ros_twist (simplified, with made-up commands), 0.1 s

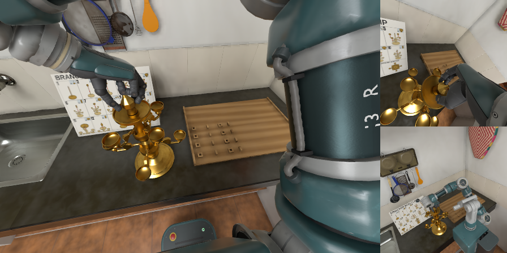R 411 98 336, 0 0 -100, 56 -83 0, 33, tips 14 20 124, 25 67 127, 6 69 126, -10 43 56, -22 42 51. Base. Head -10 50. Camera 130 -15 543, 63 -11 -77, -18 -98 0

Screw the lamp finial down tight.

twist: {linear: {x: -0.006, y: 0.011, z: 0.002}, angular: {x: -0.01, y: 0.01, z: 2.01}}
gripper: {position: 0.046}
thumb: {thumb_x: 0.000, thumb_y: 0.000, thumb_z: 0.000}
index: {index_x: -0.005, index_y: 0.034, index_z: -0.001}
middle: {middle_x: 0.000, middle_y: 0.011, middle_z: 0.000}
ring: {ring_x: 0.000, ring_y: -0.001, ring_z: 0.011}
little: {little_x: 0.000, little_y: -0.005, little_z: 0.011}
cmd_vel: {linear: {x: 0.000, y: 0.000}, angular: {z: 0.00}}
head: {pan: 0.00, tilt: 0.00}
